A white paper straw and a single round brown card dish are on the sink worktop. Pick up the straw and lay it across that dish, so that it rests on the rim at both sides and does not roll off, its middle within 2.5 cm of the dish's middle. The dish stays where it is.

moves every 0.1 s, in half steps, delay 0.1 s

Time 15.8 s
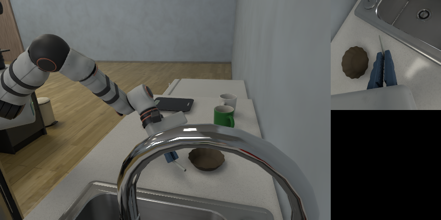C524 R502599381543573447419504441007e431519381

R552482523500464500500
R552488525498464500500
R552492525498464500500
R554494525498464500500
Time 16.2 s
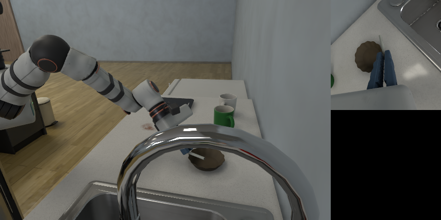C524 R514596386555573459438502421007e431519381

R554498525498464500500
R552504525500464500500
R548510524500464500500
R539512521500470500500
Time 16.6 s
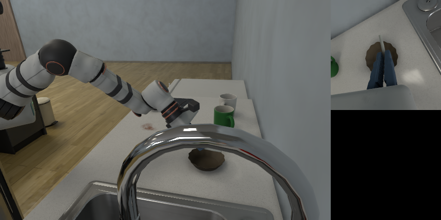C524 R527597392564573476465500406007e435523385

R530512516500476500500
R520512511500484500500
R511510509500492498500
R505506505
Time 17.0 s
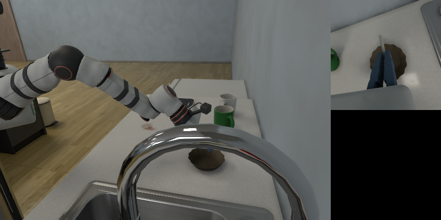C524 R533599394566573484477500403007e437526387

R502502502
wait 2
R496498501
hold
R498500500
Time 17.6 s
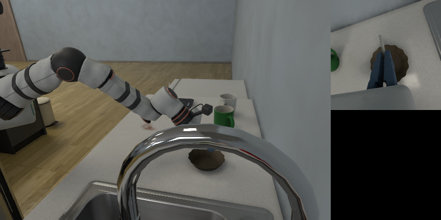C524 R534600394567573484477500403007e438528388

R502508502
R508516503
R506522503
R502520502
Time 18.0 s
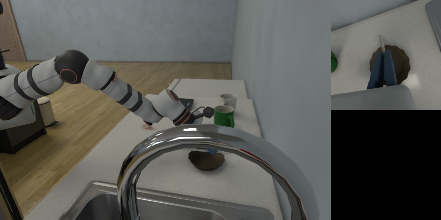C524 R535603395567573484477500403007e439529390

R498512500
R496506501
hold
hold
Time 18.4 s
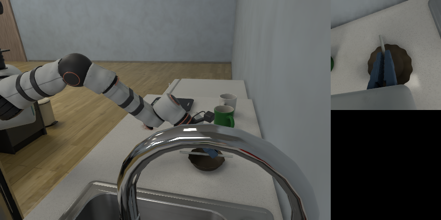C524 R535606395567573484477500403007e440532391

hold
R498498500500500500513
hold
hold
hold
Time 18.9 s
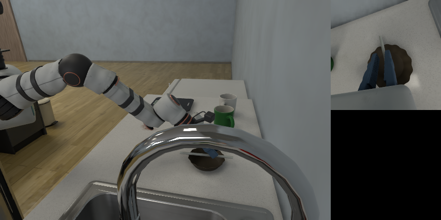C524 R536606395567573484477500403020e440532391

R496496499
R495492495
R491480491500500500512
R486462490
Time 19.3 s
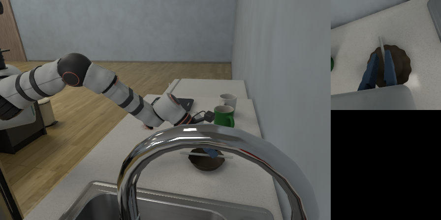C524 R535604394567573484477500403033e439531389

R480442489500500500516
R473426492
R465420493500500500516
R461422495
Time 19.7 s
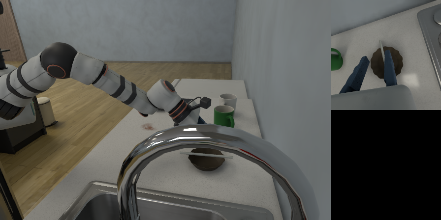C524 R531592392567573485478500403053e435524383

R465434497500502502507
R473452498
R484472498
R492490499498500500500
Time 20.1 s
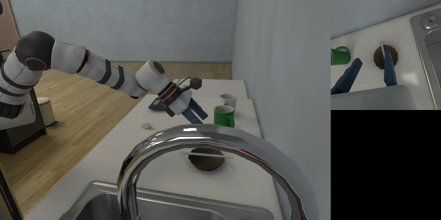C524 R525579391567573485478501403070e427517376

R496498501
hold
hold
hold
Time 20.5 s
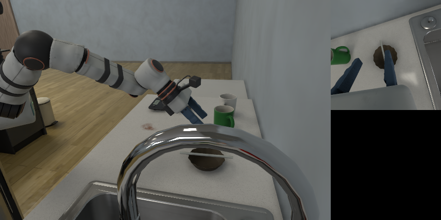C524 R524578391566573485478500403070e427516375

hold
hold
hold
hold
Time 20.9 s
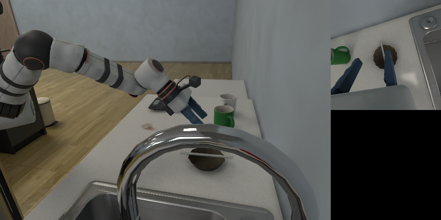C524 R524578391566573485478500403070e427516375

hold
hold
hold
hold
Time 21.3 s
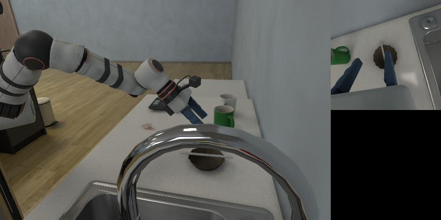C524 R524578391566573485478500403070e427516375

done
